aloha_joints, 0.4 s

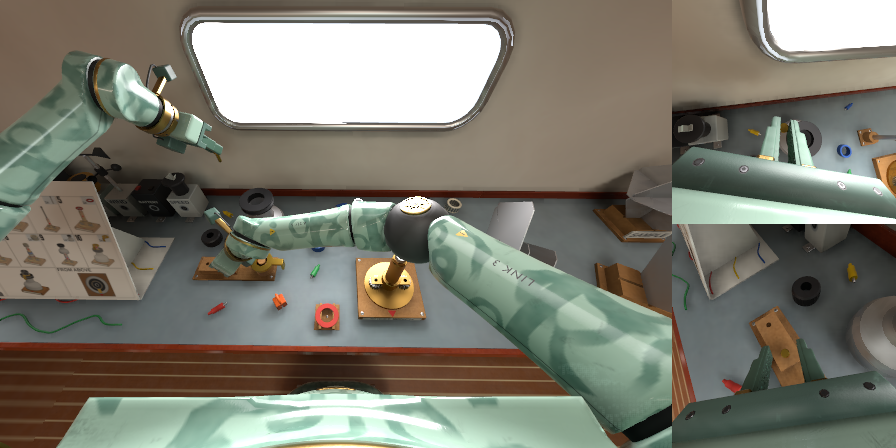R joints 76 -19 -106 62 -132 41 17, 426 281 65, 23 60 -76, 93 -36 -1, 35. L joints 72 52 -52 96 -140 90 -11, 610 291 263, 53 -20 -82, -36 -93 0, 12. Torso joints 341. Base. Head 0 52. Camera 140 1 570, 62 0 -79, 0 -100 0
[1.250, 0.905, -0.902, 1.672, -2.437, 1.567, -0.197, 0.11, 1.335, -0.325, -1.849, 1.085, -2.300, 0.722, 0.297, 0.32, 0.341, 0.000, 0.000, 0.000, -0.002, 0.907]

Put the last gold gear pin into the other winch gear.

[1.250, 0.905, -0.902, 1.672, -2.436, 1.567, -0.197, 0.00, 1.301, -0.334, -1.859, 1.047, -2.306, 0.696, 0.289, 0.32, 0.341, 0.000, 0.000, 0.000, 0.001, 0.907]
